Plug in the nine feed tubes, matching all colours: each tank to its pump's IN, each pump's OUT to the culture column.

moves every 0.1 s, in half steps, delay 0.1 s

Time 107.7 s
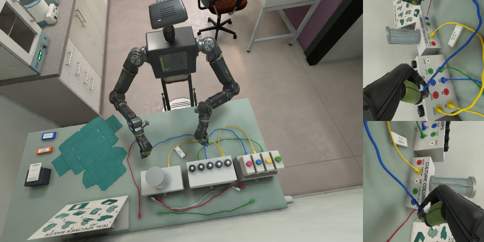C565 R425766313465572440587500450001t515535624i517558625m507545563r490543556l478542551e374742411 L521752327543572445579499561000t515463624i516440626m507455563r490457556l478458550e571741416

R500532494500462500500i500476488 L505534491501530502500t502487496i502514495
R500532492500460500500t506521491i502479490 L506534487499530502500
R499532489502462499500t506524490i503476489 L506534485500532500500
R498530485502462499500t506524490 L507530483500530500500
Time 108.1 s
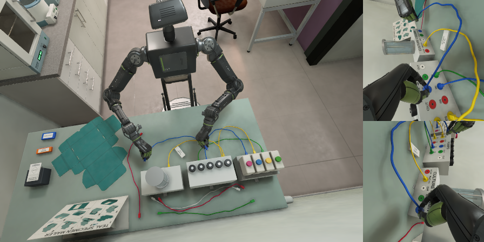C565 R425774310484572432597500477000t514536623i518557625m507545563r490543556l478542551e368734410 L521760324528572437591500541001t515463624i516441626m507455563r490457556l478458550e577739420

R500526479500462500500t506518493i500481491 L507526481500530500500
R502520478498464499500t505510497i499488496 L506520477499528502500i502513496
R504512476499472498500t505509497i498489496 L509510474499522502500
R506504479500480500500i497489496 L506504479500514500500t502487496
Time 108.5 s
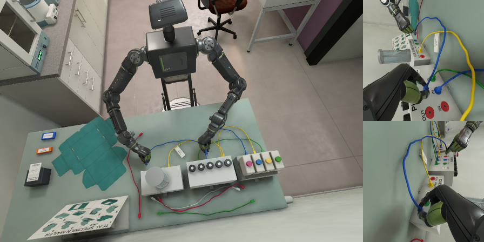C565 R425780305503572431600500504000t515536623i520557625m507545563r490543556l478542551e372733405 L522766319514572432598500519001t515463624i516441626m507455563r490457556l478458550e580735418

Ri501489496 L503500490
R502496501500498500500
L499496504
Rt500510497
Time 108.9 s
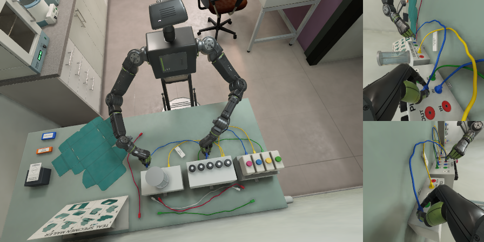C565 R426781302509572431599500513002t518535624i516558625m507545563r490543556l478542551e376734401 L523767315509572431599500513000t515463624i515440626m507455563r490457556l478458550e579733416

hold
hold
L499500502
L498502501
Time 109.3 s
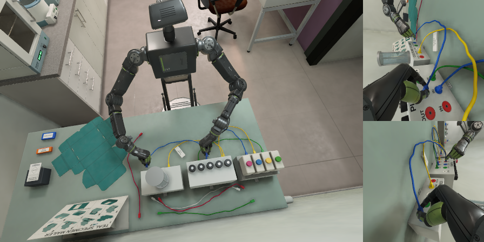C565 R426781302509572431599500513002t518535624i516558625m507545563r490543556l478542551e376734401 L523767315509572431599500513000t515463624i515440626m507455563r490457556l478458550e579733415

Rt499511497
hold
hold
hold
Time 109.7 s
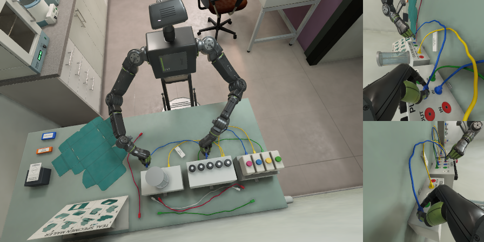C565 R426781302509572431599500513002t516535624i516558625m507545563r490543556l478542551e376734401 L522768315509572431599500513000t515463624i515440626m507455563r490457556l478458550e579733415

R498500493502490501500 L503496497502504501500
R496500486506480502500 L505496491504508501500
R499498483506480500500 L505498489504508501500
R500498485506484500500 L505498491504508501500
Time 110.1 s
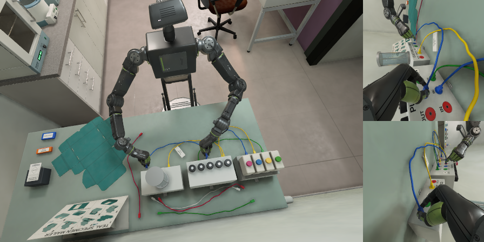C565 R426782301514574434598500520002t516535624i516558625m507545563r490543556l478542551e379733398 L522767314507573432599500510000t515463624i515440626m507455563r490457556l478458550e578732414

R503496490504490501500 L504496493
R504496495 L502496494
R502496494 L502496494
R500496492 L502496492
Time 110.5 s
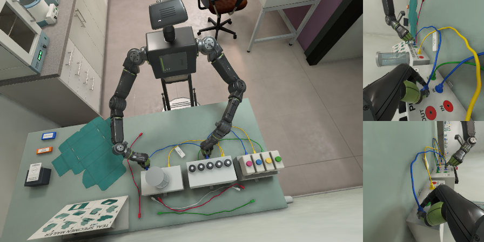C565 R426782298519575437596499528002t516535624i516558625m507545563r490543556l478542551e384731392 L523768312504574433600500507000t515463624i515440626m507455563r490457556l478458550e577731412

R500496492 L505498491t501487495i503515494
R501498490t499513496i502486495 L505498489t500484494i503518493
Rt499515494i503483493 Lt500482493i504521492
Rt500518494i504480492 Lt500480492i504523490
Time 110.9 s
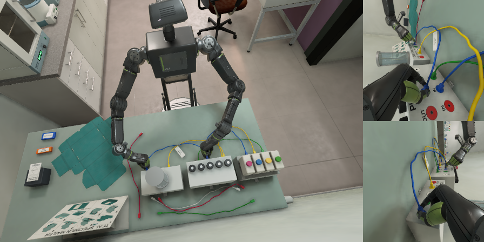C565 R426781297519576437596499528001t516535624i516558625m507545563r490543556l478542551e386731390 L523767311504574433600500506000t517462624i516440626m507455563r490457556l478458550e576731411

Rt500520492i504478490 Lt500477491i504526489
R502496494t500522491i503476489 Lt500475489i503528487
Rt501524490i501475488
L506498493
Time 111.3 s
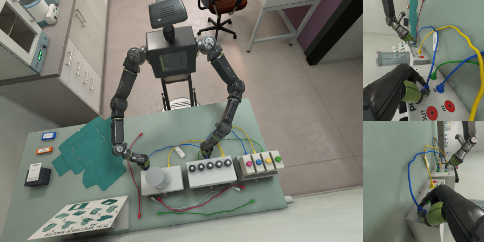C565 R426782296519576437596500528001t516536624i520557625m507545563r490543556l478542551e387731390 L523767311504574433600500506000t517462624i516440626m507455563r490457556l478458550e576731410

hold
hold
hold
R503496490t502526488i505473486 L509500490t500473488i505531485
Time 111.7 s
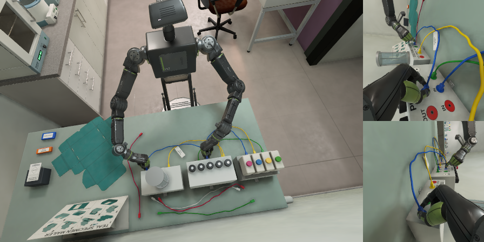C565 R426782297519576438596500528001t515536624i516557625m507545563r490543556l478542551e387731390 L523767311504574433600500506000t518462624i517440626m507455563r490457556l478458550e575731410

R502496484t503528487i506472485 L512500487t500471486i505532483
R503496480i506471485 L513500483i506533483
R504498476i505471484 L515500477i506533483
R506498472 L515500475
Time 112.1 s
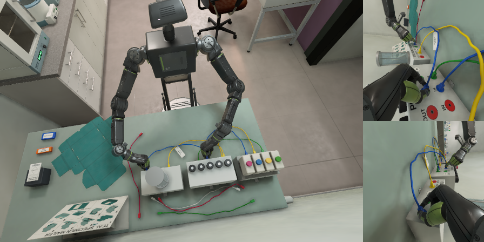C565 R426782296519576438596499529000t516536623i517557625m507545563r490543556l478542551e389730388 L523767310504574433600501506000t517461624i516440626m507455563r490457556l478458550e575731410

R504496470t502528487i505472486 L516500473t502470485
R502498469 L518502474
R500500471 L520504474
hold
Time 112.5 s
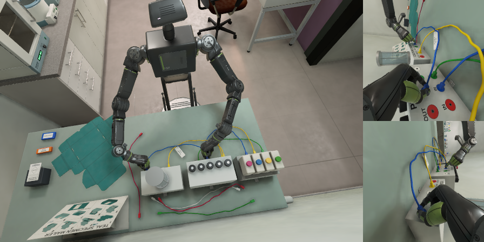C565 R426781295519576438596499529000t518537623i517558625m507545563r490543556l478542551e392729386 L523767310503575433600501505000t518461624i516440626m507455563r490457556l478458550e574731409

hold
hold
hold
R500498492 L510502493
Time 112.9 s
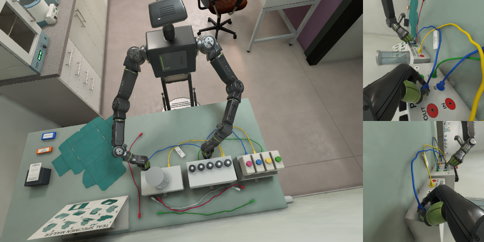C565 R426781294520576438596499529000t519539622i517560625m507545563r490543556l478542551e392728385 L524767309503575433600501505000t518460623i516439626m507455563r490457556l478458550e573731408

R503498505 L504502501
R504498509 L503500503
R506498510 L503500505
R506496510t502527487 L503500505
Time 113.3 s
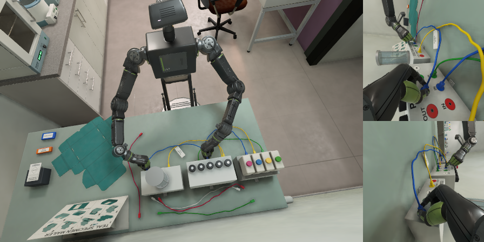C565 R426782295519576437596500528000t517538623i516559625m507545563r490543556l478542551e388730388 L524767309504574433600501506000t517461624i516440626m507455563r490457556l478458550e575731410

R504496507
Li506532484
hold
R501496504
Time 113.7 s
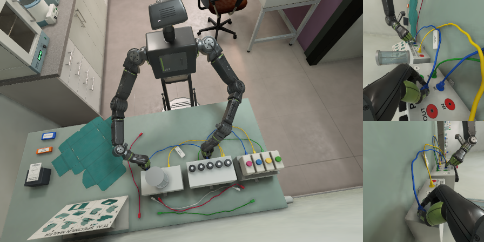C565 R426782295519575437596500528000t517537623i516559625m507545563r490543556l478542551e387731389 L524768309504574433600500507000t516461624i516440626m507455563r490457556l478458550e576731410

Rt503529486
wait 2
Rt503524489i504475488 Lt504474488i505528487
R502496507t501511496i501489496 Lt502489496i502512496
R502496509t500499500i500501500 L500498506t500501500i500499500
R501498511t500497500i499503500 Lt500503500i499497500
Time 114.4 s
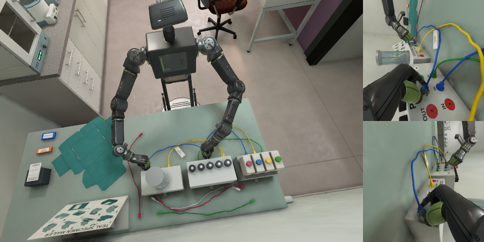C565 R426781295519575437596500528000t517537623i517559625m507545563r490543556l478542551e387731390 L524768309504574433600501507000t516461624i516439626m507455563r490457556l478458550e576731410

Rt500496500i500504500 Lt500504500i499496500
Rt500493500i500507500m500498503r500499504l501499503 Lt500510500i499493499m500501504r500501504l500501503
Rt499493501i499505500m500499504l500499503 Li500494499
Rm500499508r500498507l501498506 Li500498499m500501508r500502507l501502506
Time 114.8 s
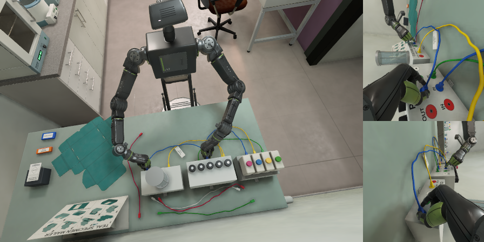C565 R426781296519575437596500528007t516532624i516564625m507545563r490543556l478541551e386731390 L524768310504574433600500507007t515467624i515435626m507455563r490457556l478458551e576731411

Rm500499507 Li500501500m499500505r500500504l501501503
R501496502t499499500m500500504r500500503l500500503 Lm499500506r500499503l501502503
R501494504m500500502r500500502l500500502 L501496504m500501503r500500502l501501503
R497486518500504500500m500500502r500500502 L500490515m500500503r500500502
